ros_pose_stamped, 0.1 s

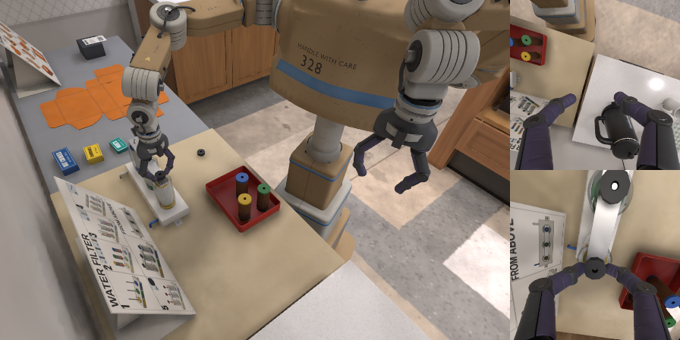R 480 -327 177, 0 0 -100, -99 16 0, 25, tips 0 -21 145, 0 20 146. L 406 237 463, 0 0 -100, -1 100 0, 54, tips 0 35 146, 0 -35 147. Base. Camera 871 255 888, -59 -37 -72, -56 82 4
right_pose: {position: {x: 0.4795, y: -0.3273, z: 0.1767}, orientation: {x: -0.646, y: 0.763, z: 0.000, w: 0.001}}
right_gripper: {position: 0.0245}
right_thumb: {thumb_x: 0.0000, thumb_y: -0.0208, thumb_z: 0.1454}
right_index: {index_x: 0.0000, index_y: 0.0204, index_z: 0.1458}
left_pose: {position: {x: 0.4058, y: 0.2375, z: 0.4625}, orientation: {x: 0.003, y: -1.000, z: -0.001, w: 0.002}}
left_gripper: {position: 0.0536}
left_thumb: {thumb_x: 0.0000, thumb_y: 0.0353, thumb_z: 0.1456}
left_index: {index_x: 0.0000, index_y: -0.0349, index_z: 0.1465}
base: {forward: 0.0000, left: 0.0000, turn_left: 0.000}

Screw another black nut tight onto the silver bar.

right_pose: {position: {x: 0.4794, y: -0.3275, z: 0.1771}, orientation: {x: -0.447, y: 0.894, z: -0.001, w: 0.001}}
right_gripper: {position: 0.0100}
right_thumb: {thumb_x: 0.0000, thumb_y: -0.0052, thumb_z: 0.1396}
right_index: {index_x: 0.0000, index_y: -0.0015, index_z: 0.1372}
left_pose: {position: {x: 0.4056, y: 0.2375, z: 0.4625}, orientation: {x: 0.003, y: -1.000, z: -0.001, w: 0.002}}
left_gripper: {position: 0.0537}
left_thumb: {thumb_x: 0.0000, thumb_y: 0.0355, thumb_z: 0.1456}
left_index: {index_x: 0.0000, index_y: -0.0349, index_z: 0.1466}
